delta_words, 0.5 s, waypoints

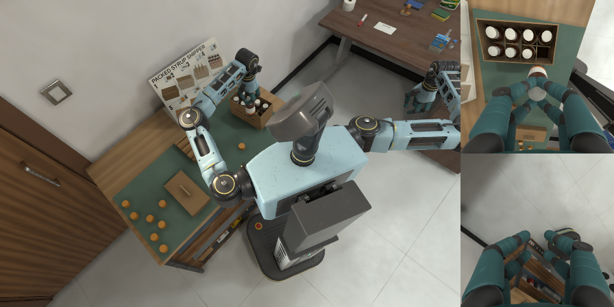R 680 979 693, 0 100 0, 5 0 -100, 20, tips 19 -18 131, 19 18 131, -19 18 131, -19 -18 131. L -21 897 744, -1 100 -1, 80 0 -60, 0, tips 19 4 131, 19 -7 131, -19 -6 131, -19 6 131. Base. Camera 1148, -11 88 47, 99 12 0

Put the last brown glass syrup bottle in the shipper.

R right 0 tipaway 0 open 1i500500500m500500500r500500500 L right 45 down 4 away 23 tipaway 1 cw 3 open 1t499489494i500517491m500516492r500484492 B500500500
